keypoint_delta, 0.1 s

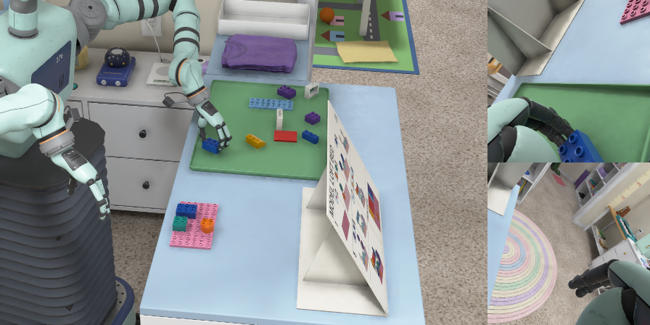R -274 932 1146, 0 100 0, 77 0 -64, 81, tips 13 -10 103, 18 89 104, 3 90 105. L -53 1173 1702, 0 100 0, -83 0 56, 42, tips 13 -12 104, 18 -66 105, 3 -67 105. Base. Camera 1204, 2 59 81, 100 -3 0

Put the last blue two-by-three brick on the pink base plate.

R500500500t500500500 L496479476512501491490501510t502475494i500519496m500509498 B500500500
